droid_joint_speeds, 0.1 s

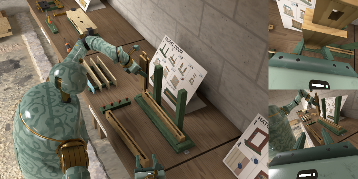R joints 8 57 36 120 -69 96 -77, 387 -295 257, 17 97 -16, 99 -17 -1, 54. L joints 121 58 -84 126 105 -113 115, 549 260 244, 66 13 -74, 20 -98 0, 56. Torso joints 203. Base. Camera 106 -1068 1323, 22 73 -65, 96 -29 0

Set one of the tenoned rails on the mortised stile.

[0.00, 0.00, 0.00, 0.00, 0.00, 0.01, -0.01, 0.51, -0.34, 0.03, 0.04, -0.17, -0.45, 0.37, -0.33, 0.57, 0.000, -0.001, 0.003, 0.00]
